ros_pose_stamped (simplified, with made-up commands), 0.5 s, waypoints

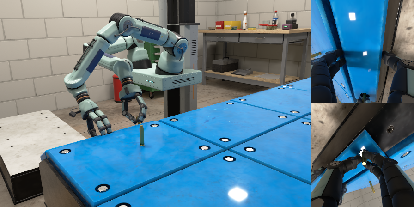R 467 414 44, 12 58 -81, -68 64 35, 2, tips 0 -12 177, 15 12 179, -15 13 178. L 665 432 13, -10 62 -78, -1 -79 -62, 103, tips 0 63 177, 15 -63 179, -15 -61 177. Camera 1140 1493 483, -57 -78 -28, -80 60 -3
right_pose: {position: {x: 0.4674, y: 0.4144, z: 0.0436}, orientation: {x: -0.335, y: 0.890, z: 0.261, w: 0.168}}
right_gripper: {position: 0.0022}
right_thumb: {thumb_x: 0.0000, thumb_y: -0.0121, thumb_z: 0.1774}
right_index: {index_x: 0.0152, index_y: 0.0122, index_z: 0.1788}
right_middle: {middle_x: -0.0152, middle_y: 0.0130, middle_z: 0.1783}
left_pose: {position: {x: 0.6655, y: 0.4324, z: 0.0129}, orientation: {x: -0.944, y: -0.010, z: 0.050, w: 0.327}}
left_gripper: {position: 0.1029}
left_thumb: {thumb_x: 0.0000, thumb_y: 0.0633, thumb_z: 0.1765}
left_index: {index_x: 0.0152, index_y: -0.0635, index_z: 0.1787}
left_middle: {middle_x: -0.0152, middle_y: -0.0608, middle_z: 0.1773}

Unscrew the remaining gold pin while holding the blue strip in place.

right_pose: {position: {x: 0.4655, y: 0.4166, z: 0.0447}, orientation: {x: -0.463, y: 0.831, z: 0.233, w: 0.202}}
right_gripper: {position: 0.0000}
right_thumb: {thumb_x: 0.0000, thumb_y: 0.0089, thumb_z: 0.1654}
right_index: {index_x: 0.0152, index_y: -0.0038, index_z: 0.1708}
right_middle: {middle_x: -0.0152, middle_y: -0.0052, middle_z: 0.1705}
left_pose: {position: {x: 0.6658, y: 0.4352, z: 0.0129}, orientation: {x: -0.943, y: -0.010, z: 0.050, w: 0.328}}
left_gripper: {position: 0.0880}
left_thumb: {thumb_x: 0.0000, thumb_y: 0.0520, thumb_z: 0.1773}
left_index: {index_x: 0.0152, index_y: -0.0599, index_z: 0.1785}
left_middle: {middle_x: -0.0152, middle_y: -0.0554, middle_z: 0.1782}
